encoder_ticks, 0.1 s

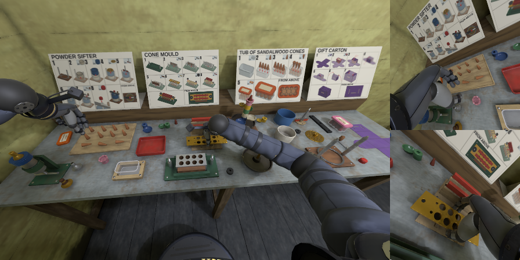R joints 54 32 -62 106 30 -86 61, 569 -112 40, -1 0 -100, 100 -2 -1, 52, tips 15 14 124, 24 81 125, 6 81 125, -10 41 58, -21 41 53. L joints 108 76 -97 115 -114 78 -120, 522 377 209, 0 0 -100, -95 -32 0, 22, tips 15 -29 124, 24 -65 126, 6 -66 125, -10 -40 66, -21 -39 59. Torso joints 615. Base. Camera 132 -8 549, 71 -7 -71, -10 -100 0
2661,2414,1345,3251,2387,1067,2739,52,15,14,124,24,81,125,6,81,125,-10,41,58,-21,41,53,3271,2907,943,3358,753,2931,688,22,15,-29,124,24,-65,126,6,-66,125,-10,-40,66,-21,-39,59,615,0,0,2048

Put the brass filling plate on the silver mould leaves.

2687,2404,1347,3306,2404,998,2768,38,18,46,116,23,64,122,6,65,121,-10,41,57,-21,41,52,3271,2909,942,3360,751,2929,688,22,15,-29,124,24,-66,126,6,-66,125,-10,-40,66,-21,-39,60,616,0,0,2048
